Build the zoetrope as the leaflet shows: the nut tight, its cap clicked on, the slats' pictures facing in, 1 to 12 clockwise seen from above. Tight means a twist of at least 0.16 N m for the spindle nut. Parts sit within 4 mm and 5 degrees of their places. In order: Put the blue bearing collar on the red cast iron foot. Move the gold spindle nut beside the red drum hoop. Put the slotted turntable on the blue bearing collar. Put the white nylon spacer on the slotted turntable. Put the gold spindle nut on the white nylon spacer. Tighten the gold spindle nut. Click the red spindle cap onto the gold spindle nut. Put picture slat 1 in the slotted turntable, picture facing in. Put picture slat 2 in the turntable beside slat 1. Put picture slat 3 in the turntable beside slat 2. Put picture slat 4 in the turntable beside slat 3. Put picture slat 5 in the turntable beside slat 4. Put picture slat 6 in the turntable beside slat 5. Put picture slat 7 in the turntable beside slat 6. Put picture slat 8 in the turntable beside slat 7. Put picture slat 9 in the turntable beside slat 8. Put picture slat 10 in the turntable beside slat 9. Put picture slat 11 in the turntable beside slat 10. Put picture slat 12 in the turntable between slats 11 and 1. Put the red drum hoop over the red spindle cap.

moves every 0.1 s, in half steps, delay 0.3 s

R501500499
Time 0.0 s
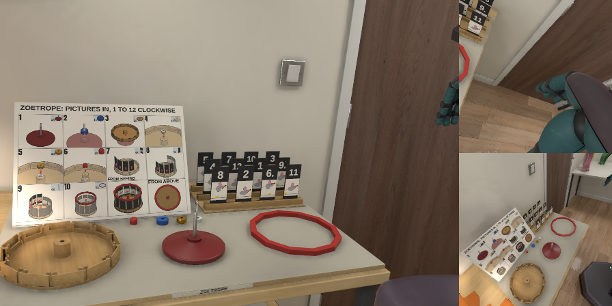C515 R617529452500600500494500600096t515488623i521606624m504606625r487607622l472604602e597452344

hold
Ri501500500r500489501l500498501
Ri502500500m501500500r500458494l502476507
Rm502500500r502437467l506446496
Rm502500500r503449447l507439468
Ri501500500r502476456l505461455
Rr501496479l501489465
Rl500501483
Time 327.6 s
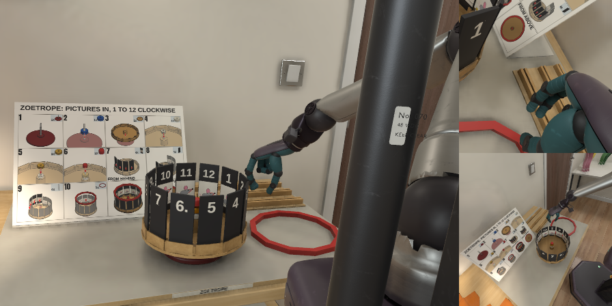C515 R527589499496600502413496549027t515525624i523568625m506568625r490540566l479539559e606492432

hold
hold
R501500499
hold
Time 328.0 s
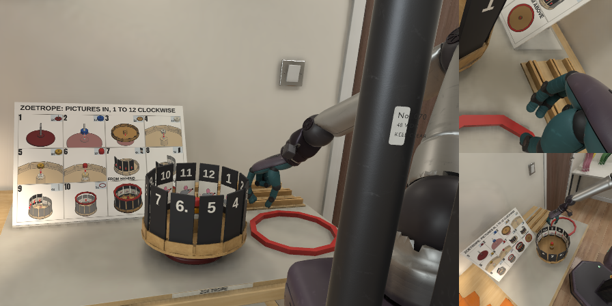C515 R527594499497600502413496549027t515525624i523568625m506568625r490540566l479539559e606494434

hold
R500514500
R496528501
R494544503
R494550503
R497550503
R499544501
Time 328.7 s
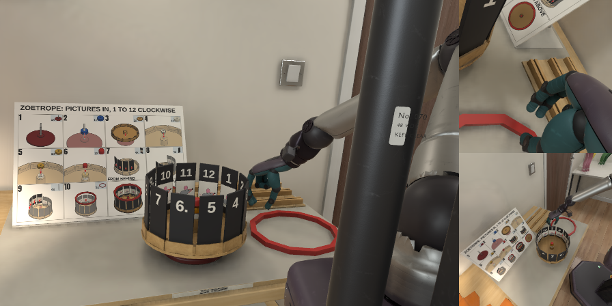C515 R527596499497600502413496549027t515525624i523568625m506568625r490540566l479539559e605495435

R499528499
hold
hold
hold
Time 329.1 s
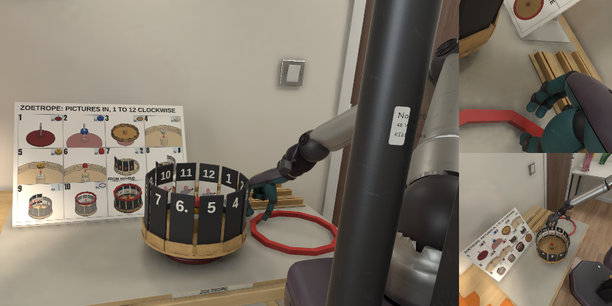C515 R526605500497600502413496549027t515525624i523568625m506568625r490540566l479539559e604501440

Rt500504500i500496500m500496500
hold
Ri500496500m500496500
Rt500505500i500496500m500496500
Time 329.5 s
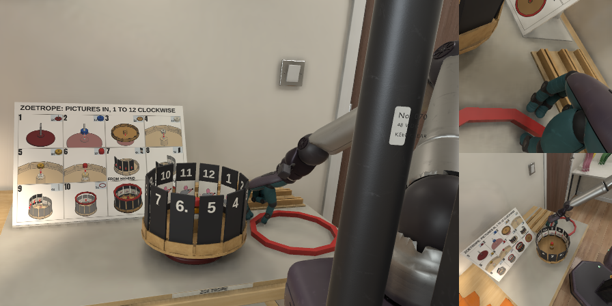C515 R526606500497600502413496549027t515525624i523568625m506568625r490540566l479539559e604501440

Rt500505500i500496500m500496500
Rt500505500i500495500m500496500
Rt500506500i500495500m500496500
Rt500507499i500495500m500496500
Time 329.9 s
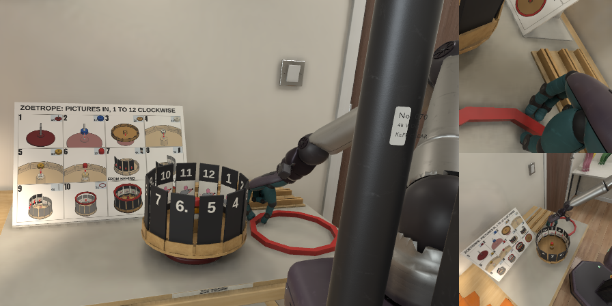C515 R526606499497600502413496549019t515527625i523562625m506562625r490540566l479539559e604501440

Rt500508499m500496500
Rt500508499i500498500
Rt501511497i499496498m500497498r500500499l500500499
Rt502520493i498491496m500493496r500500497l500500497
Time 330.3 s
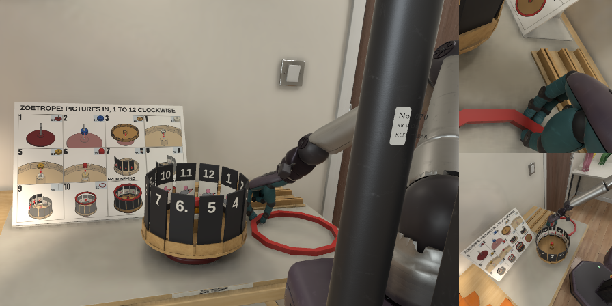C515 R526606499497600502413496549012t515530625i524557626m506557625r490540566l479539559e604501440

Rt503527489i498488495m499490494l501500497
Ri498488495r500500497
Ri497487495m499489495r500500497l501501498
Ri497487495l501500498
Rr500500497l500500498
Rr500500497l500500498
hold
R500492497r500501498l500501498
R500472497
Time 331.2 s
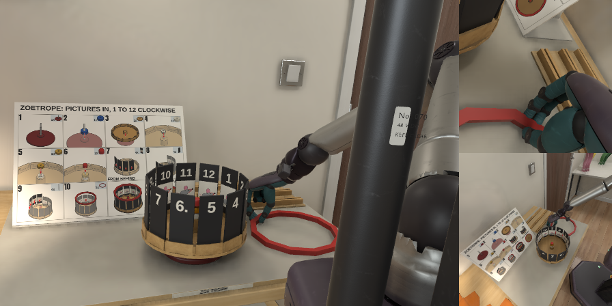C515 R526606500497600502413496549008t515533624i524556625m506556625r490540561l479540555e604501440

R501442499
R503412497r500501499l500501499
R503394497
R501386499
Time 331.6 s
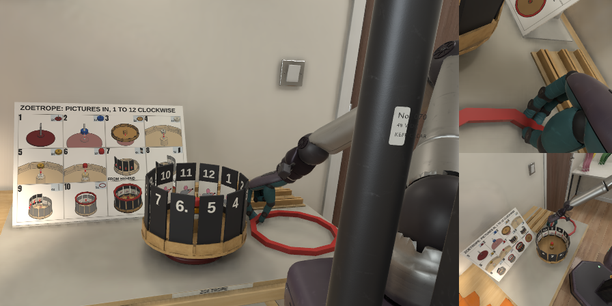C515 R526605499497600502413496549008t515533624i524556625m506557625r490540558l478541552e604500440

R501384499r499501499
R501384499
R500386497
R497386497t502524491r500502499l500500499
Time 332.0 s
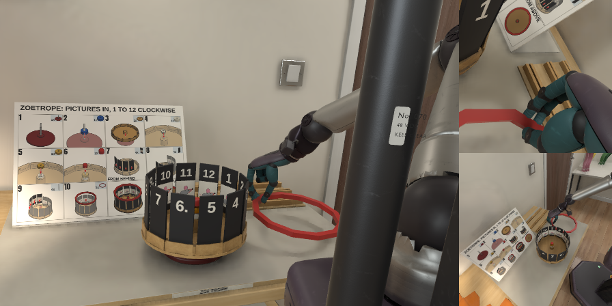C515 R527590499497600502413496549008t515533624i524556625m506556625r490541557l478542552e605492433

R486390491
R471396484499502499500
R447414473497506497500
R424440464496508496500t503524491i497489495m500491495
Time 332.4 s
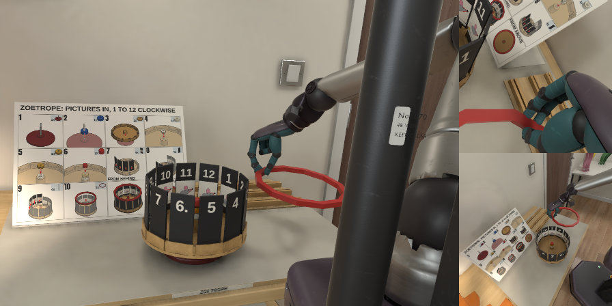C515 R526571499497600502413496549008t515533624i524556625m506556625r490542556l478542551e604484425

R408466458496510496500
R402484455496510493500
R398494454497510494500
R398498451497510494500t503526490i499488495m499491496
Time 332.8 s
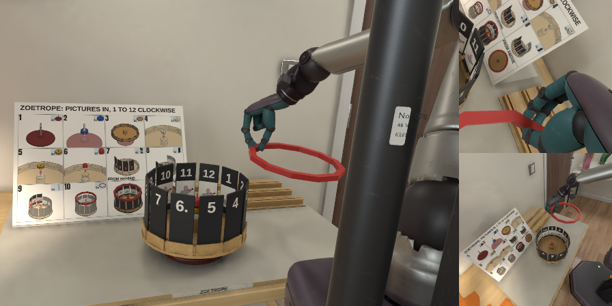C515 R519556496498600501414497551008t515532625i523555625m506556624r490543556l478542551e597477418

R398500451497510494500
R398498451497510494500
R396498452497510494500
R396500452496512496500
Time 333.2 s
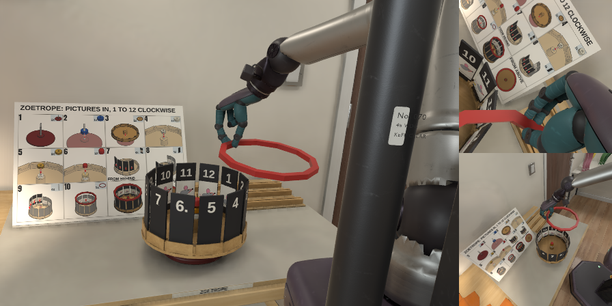C515 R502554489501600499417501556008t515532625i523555625m507556624r490543556l478542551e584472416

R399506452494512494500
R402512453496510496500e426512507
R417522460497508494500t503525490i497489496e436514511
R444534470
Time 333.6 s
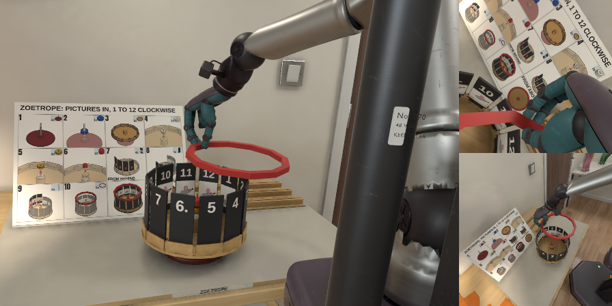C515 R485555481504600497420505560008t515532625i524555625m507556624r490544556l478542551e571471415

R471534484
R490524493500502500500
hold
Rt503524491i497490496m499492496
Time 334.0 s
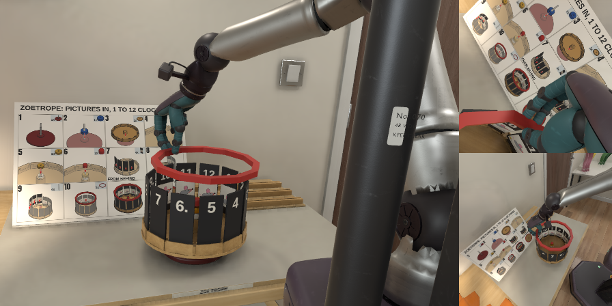C515 R471558475507600494424509564008t515532625i524555625m507556624r490544556l478542551e560473417

R503498497
hold
hold
R500502500497502500500
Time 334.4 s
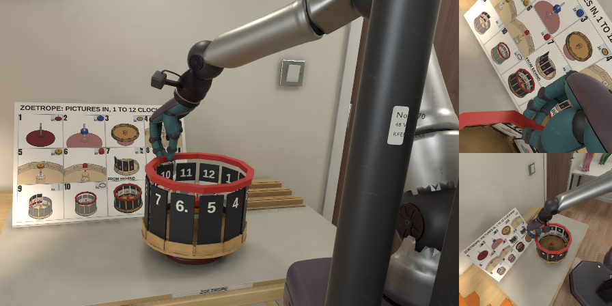C515 R469561474507600494424509565008t515532625i524555625m507556624r490544556l478542551e558473417

R499508501494504500500
R499510501494504500500
hold
R500504497
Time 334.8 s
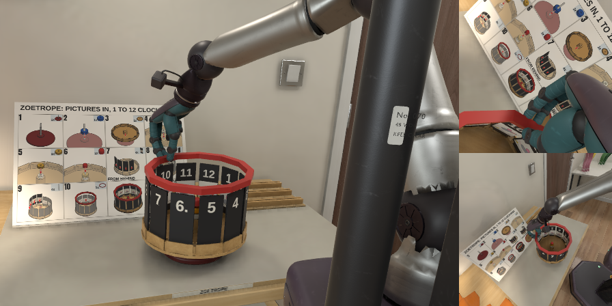C515 R469561474506600494425509565008t515532625i523555625m507556624r490544556l478542551e558473417

R502506496
R503510497
R501514499
R501512499
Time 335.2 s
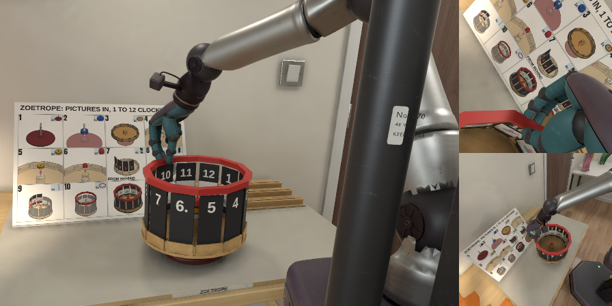C515 R469563474506599491426510566008t515532625i523555625m507556624r490544556l478542551e557474419

R501512499
hold
hold
hold
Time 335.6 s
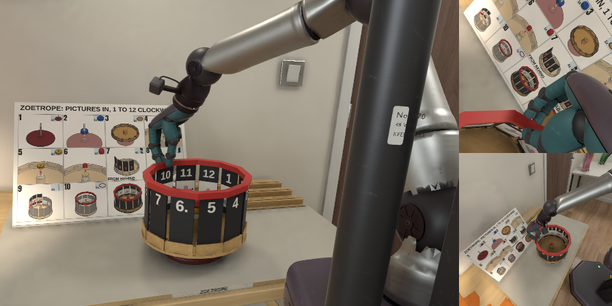C515 R468565474506599491426510566008t515532625i523555625m507556624r490544556l478542551e556475419

hold
hold
R504498499
R506498500
hold
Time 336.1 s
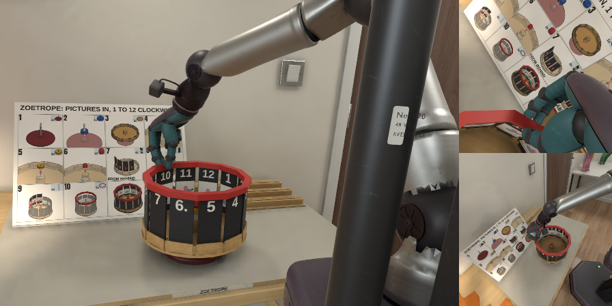C515 R468566474506599491426510566008t515532625i523555625m507556624r490544556l478542551e556475420

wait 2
Rt503519494i499491497m499494498
Rt501507498i500497499m500498499
Rt500499500i500501500m500501500
Rt500497500i500503500m500503500
Rt500496500i500505500m500505500
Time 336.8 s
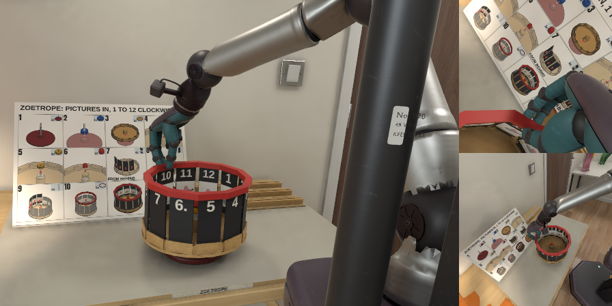C515 R469566474506599491426510566009t515532625i524555625m506556624r490544556l478542551e556475420

Rt500492499i501513499m500511500r500498504l501499504
Rt500495500i500511500m500509501r500499503l500499503
Rt500498500i500507500r500498506l501498506
Rr500499503l500499502
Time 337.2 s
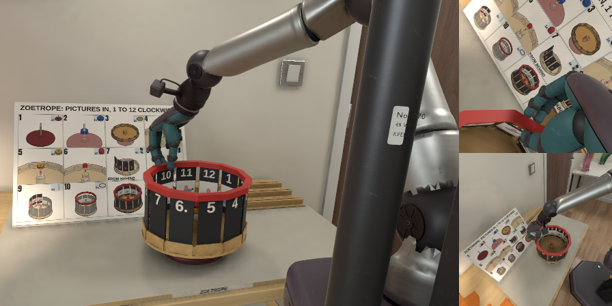C515 R469566474507599491426511566016t515528625i524559625m506560624r490543556l478542551e556475420

Rl500500502
Rr500500502l500500502
Rr500500503
Rr500500502
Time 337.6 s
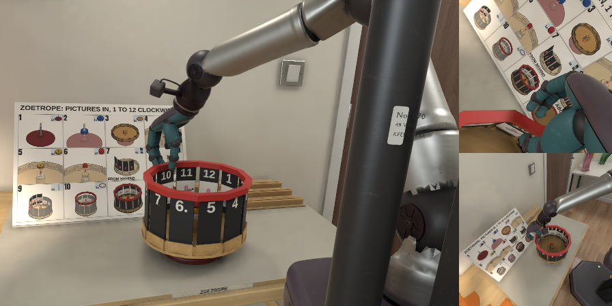C515 R469566474507599491426511566028t515525625i524569625m506568625r490541562l478540556e556475420

Rr500500502l501500502
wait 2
R503482497r500499501
R503462497
R504440499
R508428500
